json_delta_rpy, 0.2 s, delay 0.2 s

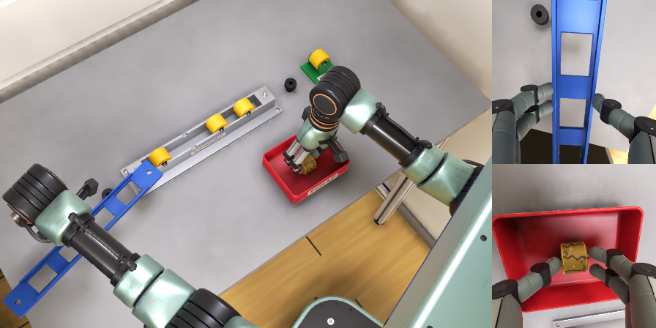R 393 -211 45, 3 11 -99, 32 94 11, 33, tips 0 -24 144, 12 26 147, -12 26 146. L 619 210 115, 0 -5 -100, -100 5 0, 41, tips 0 28 144, 12 -30 146, -12 -30 146. Base. Camera 205 308 1127, 24 -36 -90, -80 -60 3

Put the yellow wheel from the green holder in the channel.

{"right": {"position": {"x": 4.9, "y": -9.5, "z": 22.9}, "rotation": {"roll": -0.2, "pitch": 0.2, "yaw": -2.5}, "grip": 0.44, "thumb": {"thumb_x": 0.0, "thumb_y": -1.1, "thumb_z": -0.1}}, "left": {"grip": 0.21}}
